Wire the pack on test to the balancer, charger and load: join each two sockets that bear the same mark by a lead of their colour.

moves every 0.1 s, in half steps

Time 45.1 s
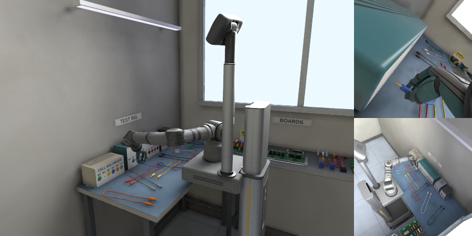C512 R440641583487599504563506578007t511530605i519549606m503549605e496581515

R511496498504486503500
R501496504504484503500
R497496506502486502500
R497498506502490502500
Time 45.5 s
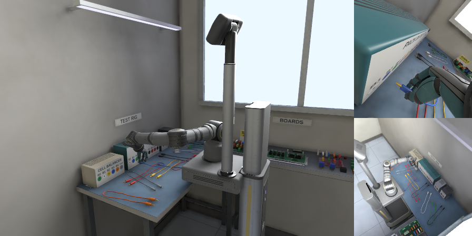C512 R441640583485599504556505583007t511530605i519549606m503549605e498580511

hold
hold
hold
R491500505496506497500
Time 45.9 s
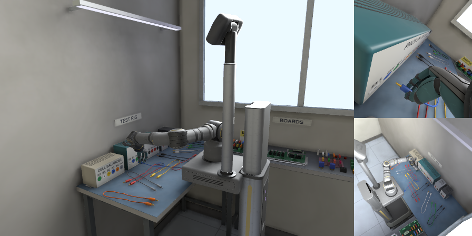C512 R441640583484599505554505584007t511530605i519549606m503549605e499580511

R484500509496512497500e479512529
R482500511495514495500
R486500510496512497500t503512496i498490496
hold
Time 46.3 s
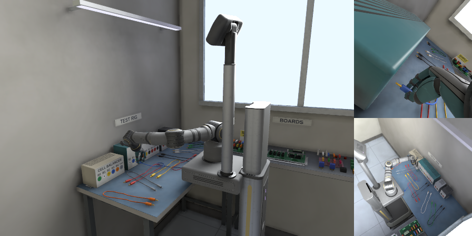C512 R438640584487599503560506580007t511530605i518549606m503549605e495582516

hold
hold
R497498504
R495500505
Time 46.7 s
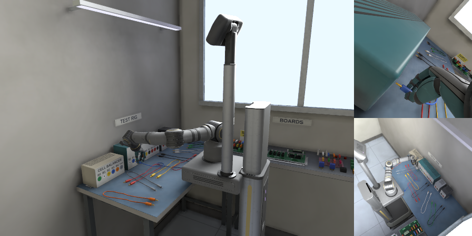C512 R438640584487599503561506579007t511529605i518549606m503549605e495582517

R490500508
R488500510
R486500510
R488498510
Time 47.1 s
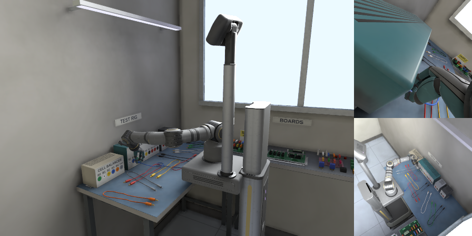C512 R436641586487599503561506579007t511529605i518549606m503549605e493582519

R488498510
R490498508
R493500505
Rt503513496
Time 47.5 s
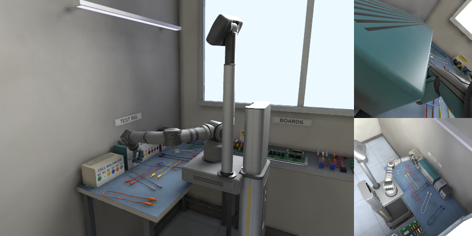C512 R434640587487599503561506579007t510529605i518549606m503549605e492582521

R498500502500500500500t504515495i499489496m500495498
Rt504516494
Rt505517494i499488495m501494497
R497500504
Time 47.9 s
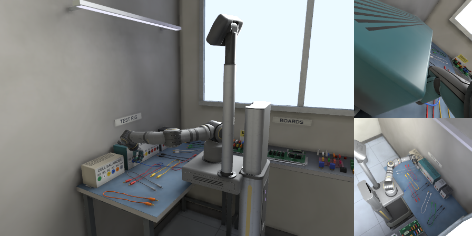C512 R434640587487599503561505579007t510530605i518549606m503549605e492582521

R493500505
R491500506
R489500506
R489500506
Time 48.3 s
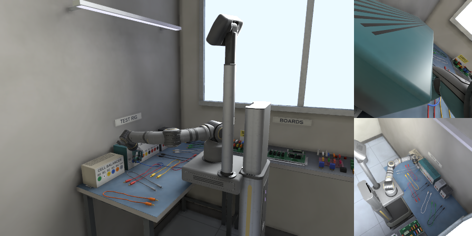C512 R433640587487599503561505579007t510530605i518549606m504549605e491583522

hold
hold
hold
R491498505t506519493i499486495m500492497
R489498506t507527487i499480491m500490495
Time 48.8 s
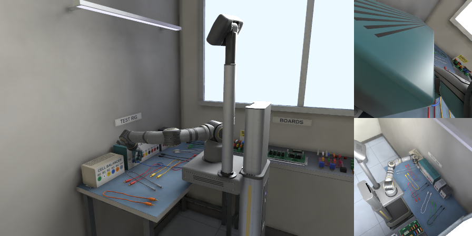C512 R433640587487599503561505579007t510530604i518549606m503550606e491583523

R484498507t507528487m501489495
R482498507i499479490
R482498507
R485500505
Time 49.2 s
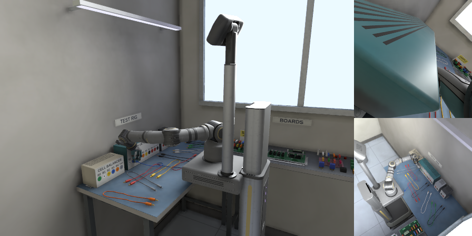C512 R432640588488599503561505579006t509531604i517549606m504550606e490583525

R485500503
R485502503
R489504502
R493504503
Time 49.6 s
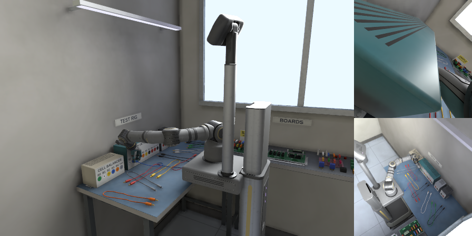C512 R431640588488599503562505579006t508531604i517549606m505551606e490583526

R498504502
R502502500
R506502499t507528487m499489495
R506502499
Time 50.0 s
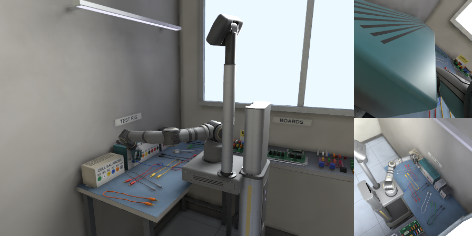C512 R432640588487599503561505579006t510531604i518548606m504550606e491582524

R506502499
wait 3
R502500500t502515494i499489496m501496498
Rt499500500i500499500m500499500
R504498501t500499500i500501500m500501500
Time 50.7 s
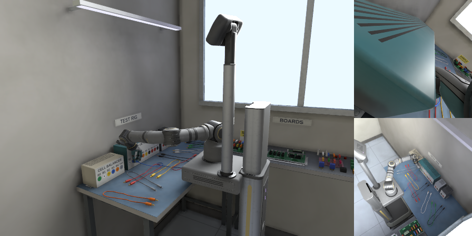C512 R432640588487599503561506579008t510529605i518549606m503549605e491582523

R509494497t500499500i500502500m500502500
R513482494t500499500i500502500m500502500
R520470489500498500500t500498500i500503500m500503500
R538466480498490500500t501494500i500506500m500506500e527480452
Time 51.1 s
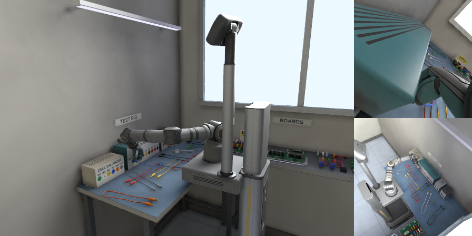C512 R435637586487599503560506580013t510527605i518552606m503552605e492581521

R556468471496482499500i500505499m500504500
R562476470496480499500t502497500i500503499
R551482475496484499500
R531492485
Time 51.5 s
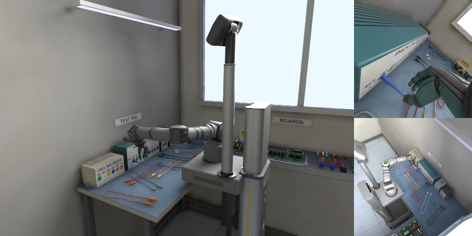C512 R443633581486599500552507585020t512523605i518556605m503555605e500576510

hold
R504498501500500498500
hold
Ri499499500
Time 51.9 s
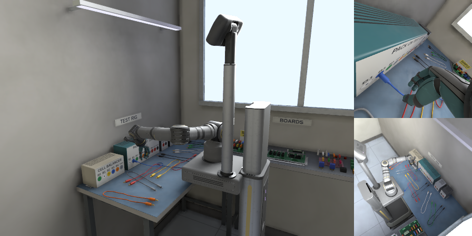C512 R445633580487599499551507586020t512523605i518556605m503555605e501575508

R501498504
R508488514
R517478529500498500500
R535474557
R549476580502496498500e494486511
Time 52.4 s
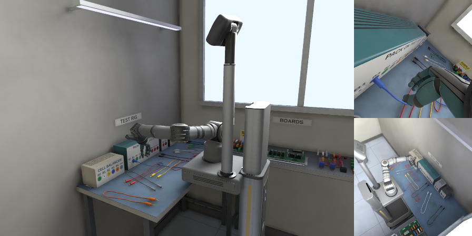C512 R448630585487599499550507586020t512523605i517555605m503555605e501573509

R560484596502496498500
R565492601502494498500
R567498603
R567504605502496498500
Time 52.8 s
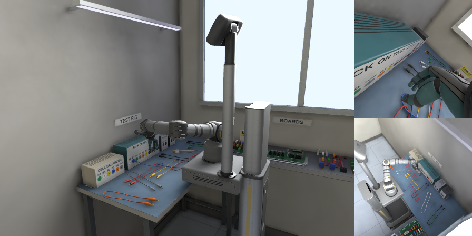C512 R457628599488599500548506588020t512523605i517555605m503555605e498569514

R567512603504496499500e473490548
R565520601504494499500e472494552
R561528594e472500554
R552532582502496498500
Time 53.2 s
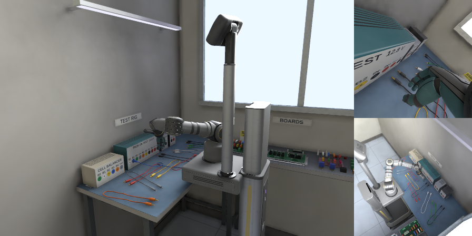C512 R470631619489599501545504589020t512523605i517555605m503555605e493568523

R538534560
R526532539
R513526521502498500500
R506520509
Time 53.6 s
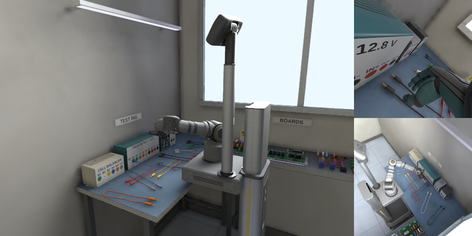C512 R475637628490599502544503590020t512523605i517555605m503555605e491568529

hold
hold
hold
R491514505
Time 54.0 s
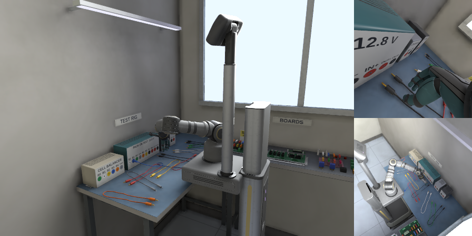C512 R476638628489599502544503590020t512523605i517555605m503555605e490569530

R480526509500498500500
R471542513500496500500
R471548515
R478546510
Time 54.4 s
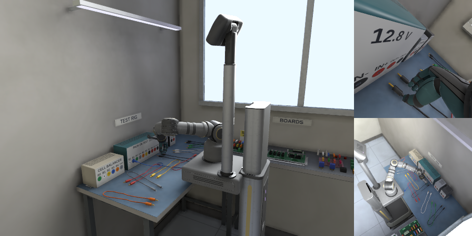C512 R472644630490599502542503591020t512523605i517555605m503555605e489572532

R486538508500498500500
R493530503
R500526502
R500518500
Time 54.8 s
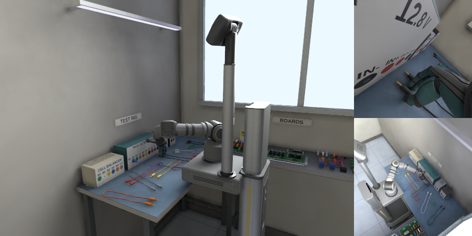C512 R470650631490599502542502591020t512523605i517555605m503555605e488576534

R500510500
hold
hold
Rt500506499i500495500m500497501
Rt500506500
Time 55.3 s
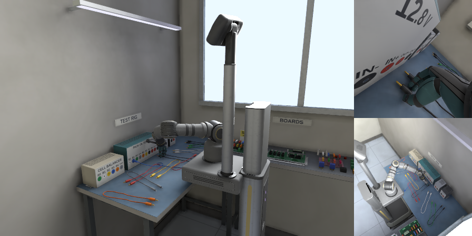C512 R470650631490599503542502591016t512525605i517554606m503553604e488576535

Rt500506500
Rt500505500i500494500m500497501
Ri500494500m500497501
R499510496498500502500t500500499i500499500m500496501
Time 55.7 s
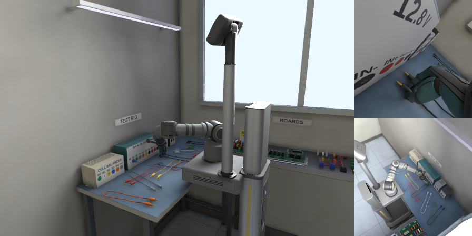C512 R470650631490599503542502591010t512529605i517551607m503552605e488576535

Rm500496500
Ri500500499m500495501
Rm500495500
Rt501500500
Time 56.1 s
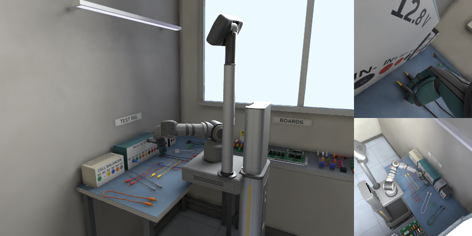C512 R470650631490599503541502591010t512527604i517551606m503549605e488576535

R497510495m500495500
Rt501507498i500494498m500498499
Rt501514495i500489496m500497498
Rt501520492i499486495m500496498
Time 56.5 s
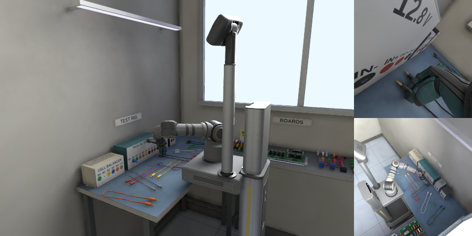C512 R470650631490599502541502591008t513529604i518550605m503548604e488576535

Rm500495499
Rt502518493
R498508498
Rm501495498
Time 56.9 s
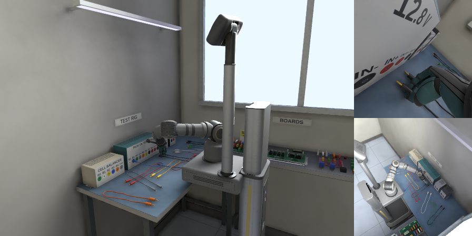C512 R470650631489599503541502591007t512530604i517549605m503548604e488576535

hold
hold
R498490498
R499468496
R499432492497502504500e509470481
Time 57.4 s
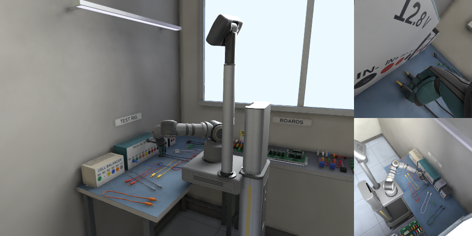C512 R470649630489599502541503591007t512530604i517549605m504548604e488575534

R501406482497506506500t502512496i500491497m500497499e517454471
R499402459496512511500e524456456
R492422440498516514500t502513496i500490496m500496499e531464442
R479472435499518508500t502515495i500489496m500495498e522500445
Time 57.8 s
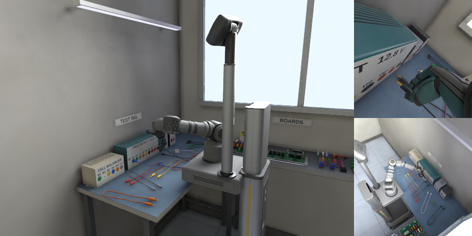C512 R469633624484599501546507588007t512529604i517550605m504548605e492567527

R467522447502518502500t502517494i500488495e506536467
R466546474503514496500t502518493i499487495m500494498
R471546493t502513496i499490497m500495499
R481530505
